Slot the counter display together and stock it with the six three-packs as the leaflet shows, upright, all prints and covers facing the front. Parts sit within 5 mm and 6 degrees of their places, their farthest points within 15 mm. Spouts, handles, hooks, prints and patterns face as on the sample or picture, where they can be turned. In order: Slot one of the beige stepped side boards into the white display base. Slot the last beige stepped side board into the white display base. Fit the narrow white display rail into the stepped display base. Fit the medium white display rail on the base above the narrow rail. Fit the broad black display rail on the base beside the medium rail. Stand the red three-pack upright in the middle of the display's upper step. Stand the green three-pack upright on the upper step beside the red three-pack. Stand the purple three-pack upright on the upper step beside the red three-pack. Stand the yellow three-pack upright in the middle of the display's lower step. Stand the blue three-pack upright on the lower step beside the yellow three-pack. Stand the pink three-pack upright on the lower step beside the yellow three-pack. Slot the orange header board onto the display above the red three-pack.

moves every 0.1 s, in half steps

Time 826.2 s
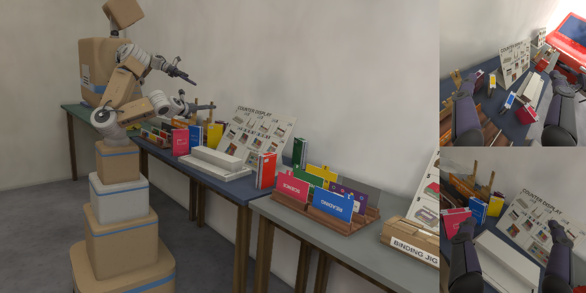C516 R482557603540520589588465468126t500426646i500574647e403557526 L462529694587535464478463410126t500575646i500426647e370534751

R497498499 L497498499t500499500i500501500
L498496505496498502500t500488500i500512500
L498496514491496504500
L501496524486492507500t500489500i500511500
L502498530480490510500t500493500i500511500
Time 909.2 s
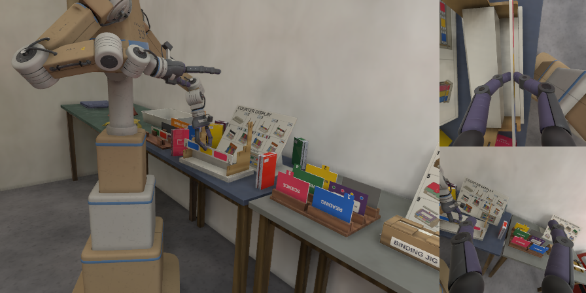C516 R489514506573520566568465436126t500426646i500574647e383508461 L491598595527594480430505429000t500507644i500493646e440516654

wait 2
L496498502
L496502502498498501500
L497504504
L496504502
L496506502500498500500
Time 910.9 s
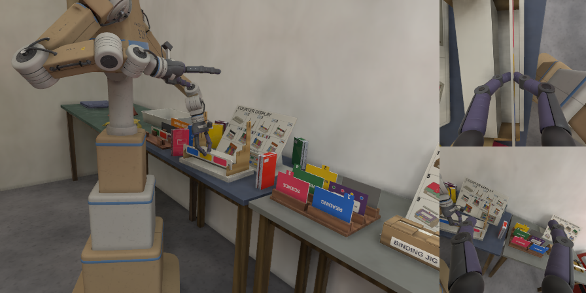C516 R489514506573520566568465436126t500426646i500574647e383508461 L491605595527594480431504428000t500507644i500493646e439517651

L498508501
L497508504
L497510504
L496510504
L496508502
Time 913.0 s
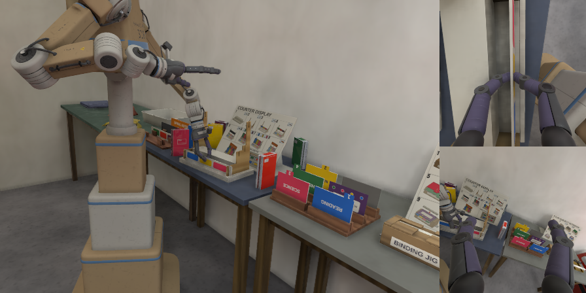C516 R489514506573520566568465436126t500426646i500574647e383508461 L491611595528594480431505428000t500507644i500493646e438518647

L496498500t500502500i500498500
Lt500504500i500496500
hold
L496500497
Lt500499500
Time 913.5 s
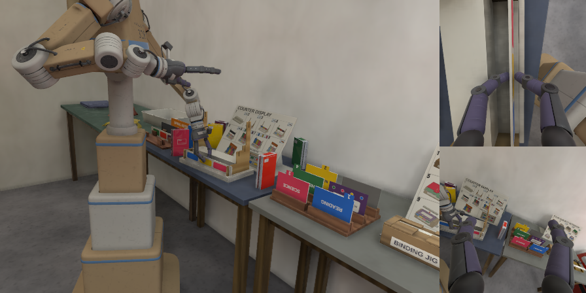C516 R489514506573520566568465436126t500426646i500574647e383508461 L491612594528594479431504428006t500511644i500488646e438518647

Lt500499500
L496496502
hold
hold
L496480504
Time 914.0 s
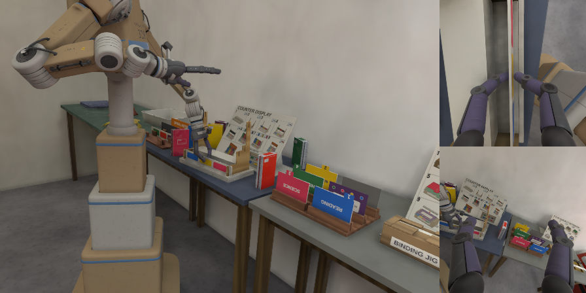C516 R489514506573520566568465436126t500426646i500574647e383508461 L491611594528594479431504428006t500510644i500488646e438519647

L492462506i500501499e502494530
L491450509502500499500e502492535
L491448509e500494531
L494448510t500502500i500498500e498496528
L494446510499500498500t500508501i500492501e498494528
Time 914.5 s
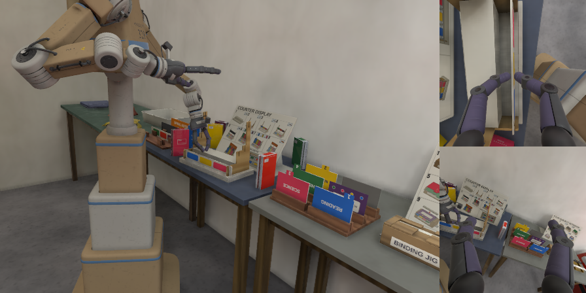C516 R489514506573520566568465436126t500426646i500574647e383508461 L489598596528594479431505428007t500511644i500488646e437517656

L502436508496504496500t500510502i500491501
L510424506491508491500t500509502
L513420507490510489500t500505501i500496500
L513422507489510487500
L509436504490508489500t500501500e504484531
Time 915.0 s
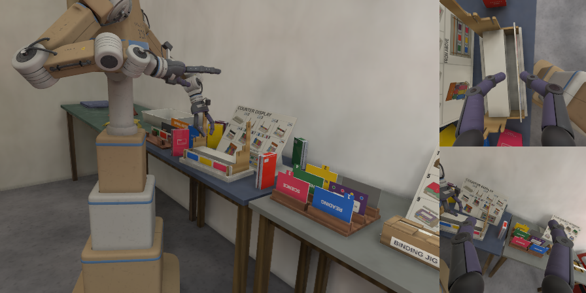C516 R489514506572520566568465436126t500426646i500574647e383508461 L492579598535589470427506432025t500521646i500479646e436515665

L504454504494506492500
L502476504
hold
hold
hold
B499502500
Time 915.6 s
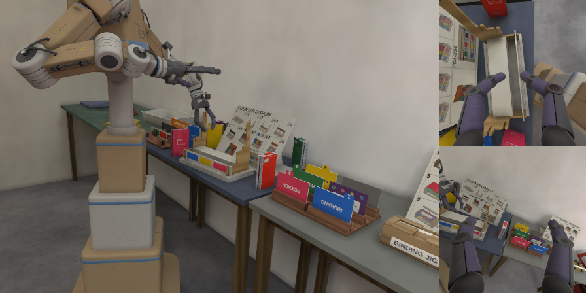C516 R489514506573520566568465436126t500426646i500574647e383508461 L493575598536587468426507434026t500521646i500479646e437513668

B495506500
B490513500
B484520500
L494496505 B479527500
B475532500
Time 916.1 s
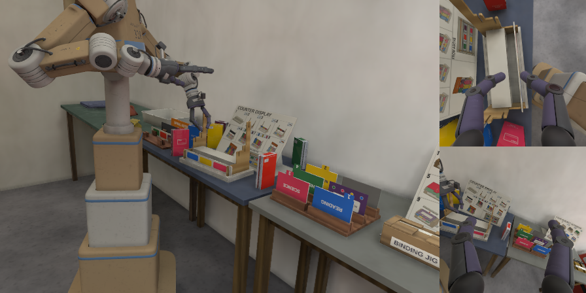C516 R481514513572520566568465436126t500426646i500574647e375508468 L485575605536587468426507434026t500521646i500479646e429513676

B472537500
B468541500
B465545500
B464547500
B464546500
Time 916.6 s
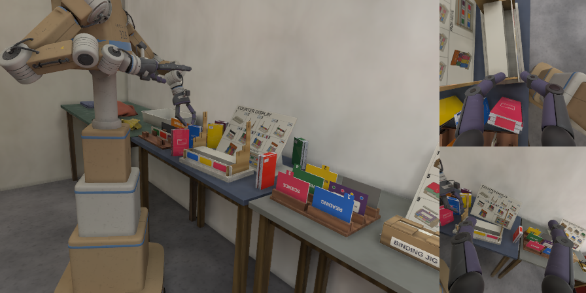C516 R461513532572520566568465436126t500426646i500574647e356508487 L465575624537587468426507434026t500521646i500479646e410513695

B463546500
B465545500
B467543500
B469540500
B472535500
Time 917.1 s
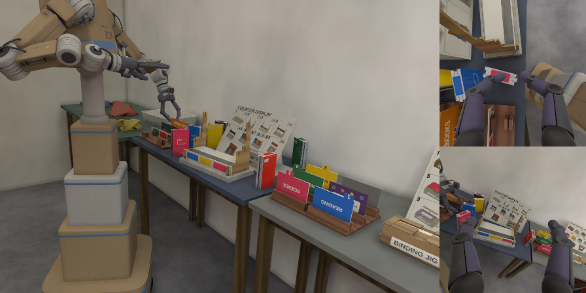C516 R440514553573520566568465436126t500426646i500574647e335508507 L444575645536587468426507434026t500521646i500479646e389513715

B476531500
B482524500
B486519500
B492511500
hold
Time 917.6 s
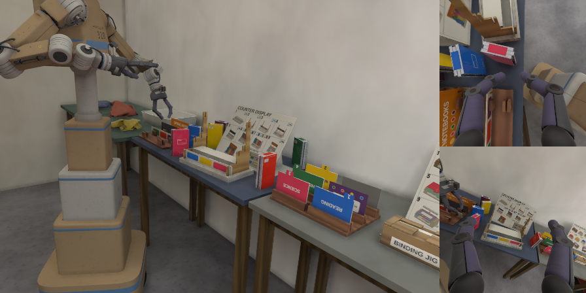C516 R429513564573520566568465436126t500426646i500574647e324508518 L433575655537587468426507434026t500521646i500479646e378513725

hold
L500498500 B500500500
L494500523498502501500
L486502552496504502500
L480504581495506503500
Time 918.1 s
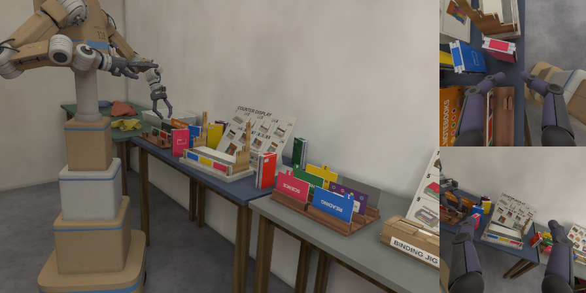C516 R429514563572520566568465436126t500426646i500574647e324508518 L432575660535587467425505435026t500521646i500479646e375512730

L479506597494508505500
L475506602492508506500
L472504606494506505500
L468504606494504505500e452460569
L465506605495502503500
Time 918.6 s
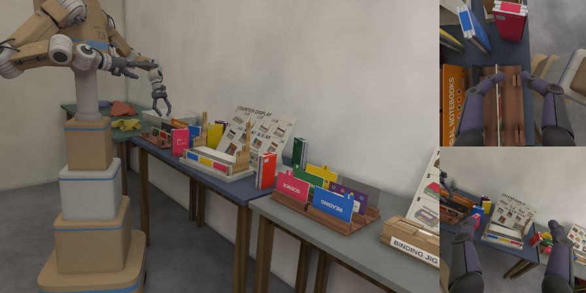C516 R429514563572520566568465436126t500426646i500574647e324508518 L426577686529587460421498439026t500521646i500479646e364504749

L463512606494502501500
L462516602
L461522600496500497500
L461528596496498496500
L462532590496496493500
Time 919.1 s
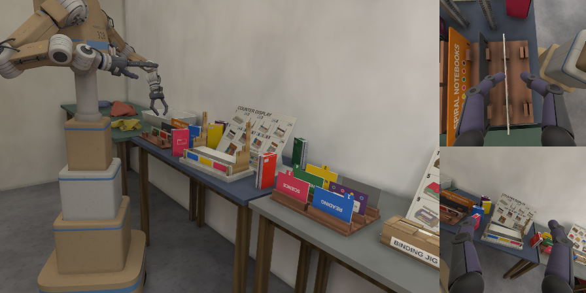C516 R429514563572520566568465436126t500426646i500574647e324508518 L416583713530584456421496439026t500521646i500479646e349496760

L462534586498496492500
L469528567498498492500
L476520546499498494500
L487510524
hold
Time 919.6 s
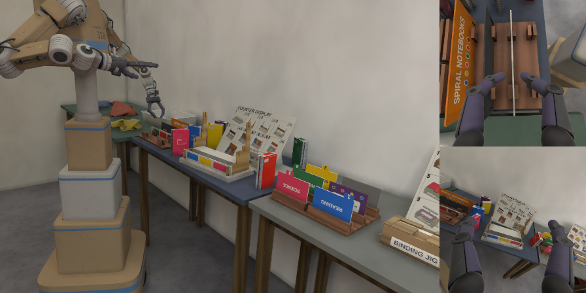C516 R429513564573520566568465436126t500426646i500574647e324508518 L409589729536582455422500438026t500521646i500479646e343494762

hold
hold
hold
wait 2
L498498496
L497498495
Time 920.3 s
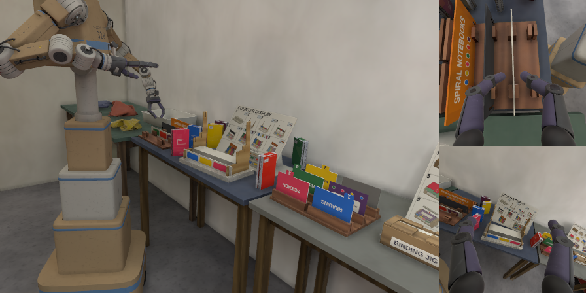C516 R429514564573520566568465436126t500426646i500574647e324508518 L409590729536582455422500438026t500521646i500479646e343494762

hold
hold
hold
L504512491
L512530483
L519544475
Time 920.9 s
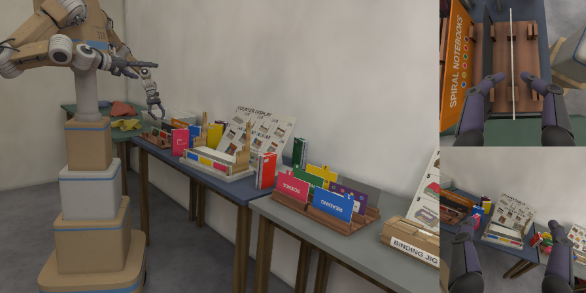C516 R429513564573520566568465436126t500426646i500574647e324508518 L410593727535582455422500438026t500521646i500479646e344497760

L521550471
L520548472
L519542475
L515540477
L515536477
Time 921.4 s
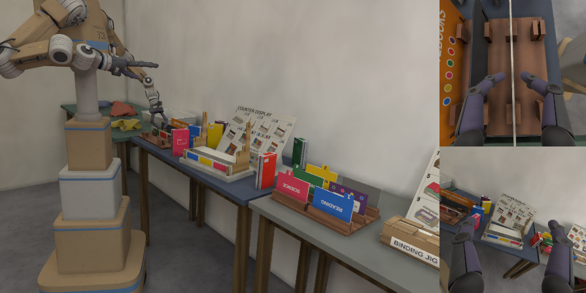C516 R429514563573520566568465436126t500426646i500574647e324508518 L416606720535582455422500438026t500521646i500479646e352507750

L514534479
L512528483
L506516490
hold
hold
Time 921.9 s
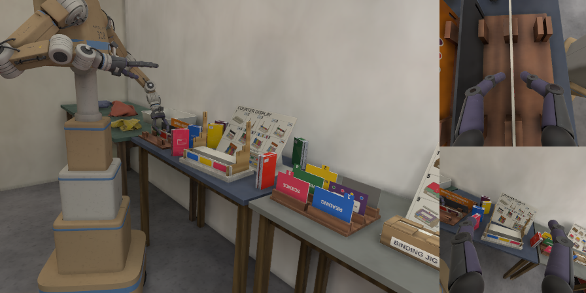C516 R429514563573520566568465436126t500426646i500574647e324508518 L419612717536582455422500438026t500521646i500479646e357512744

L498496501499500498500t500495500i500505500
hold
Lt500495500
Lt500495500i500505500
Lt500495500i500505500
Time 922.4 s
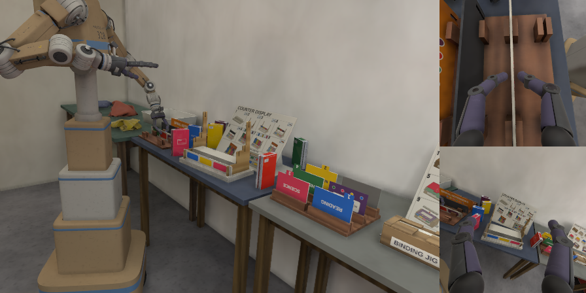C516 R429514563573520566568465436126t500426646i500574647e324508518 L419612717536582455422500438015t500516646i500484646e357512744

Lt500495500
Lt500495500i500505500
Lt500495500i500505500
Lt500495500i500505500
Lt500495500i500505500
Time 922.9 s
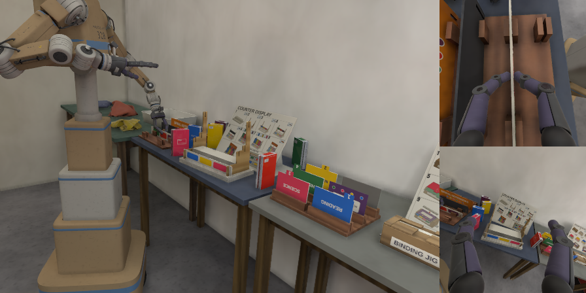C516 R429514563573520566568465436126t500426646i500574647e324508518 L419612717536582455422500438002t500509646i500490647e357511744

Lt500494497i500510496
Lt500482489i500528483
Lt500471480i500541468
Lt500469478i500543464
Li500543465
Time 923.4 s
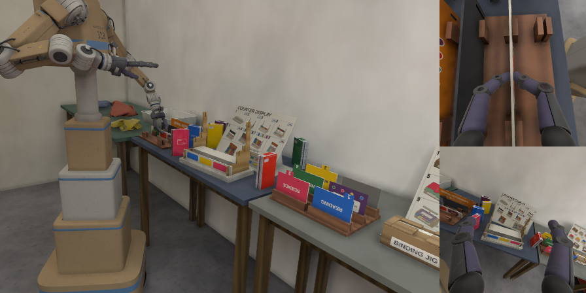C516 R429514563573520566568465436126t500426646i500574647e324508518 L419612717536582455422500438000t500506645i500492646e357512744

hold
hold
L497478499
L497458499e483476533
L497450499
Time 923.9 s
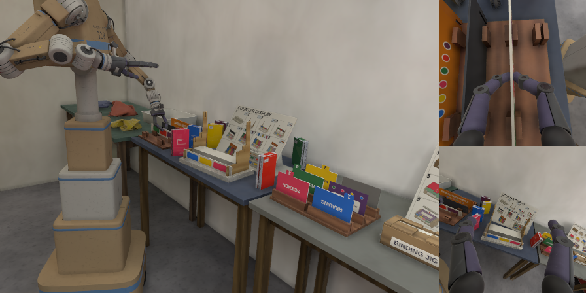C516 R429514563573520566568465436126t500426646i500574647e324508518 L419606717536582455422500438000t500506645i500492646e355509748

L497454499
L497470499
hold
hold
hold
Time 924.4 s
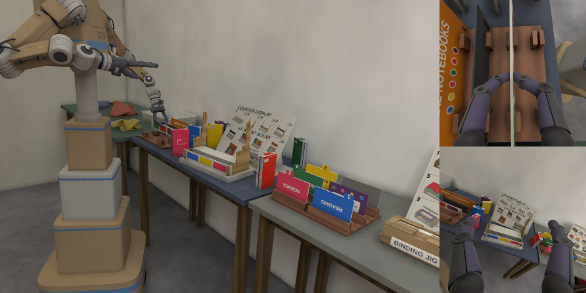C516 R429514563573520566568465436126t500426646i500574647e324508518 L419602717536582455422500438000t500506645i500492646e353506751

L504476507499500498500
L509450518496500497500
L513428527494498496500
L518412531493498495500
L519402533493498495500
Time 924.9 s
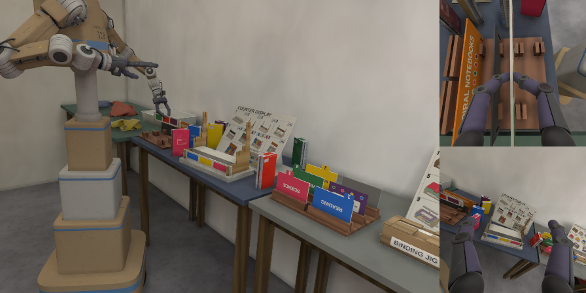C516 R429514564573520566568465436126t500426646i500574647e324508518 L422586723539579452423500437000t500506645i500492646e350499758

L521400532493498495500
L521396532493498495500
L518398531493498495500
L514402529493498495500
L513404527495498494500
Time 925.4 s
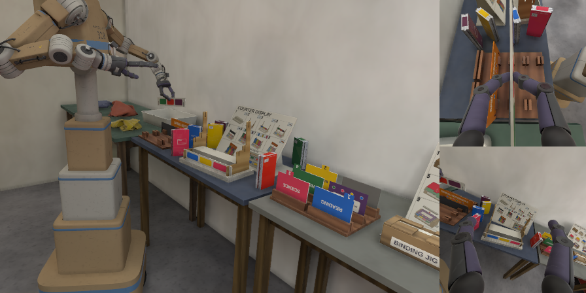C516 R429514564573520566568465436126t500426646i500574647e324508518 L428560731544574449424500435000t500506645i500492646e346486765

L511420521496498496500
L505442515496498497500
L503468505
L500486500
hold
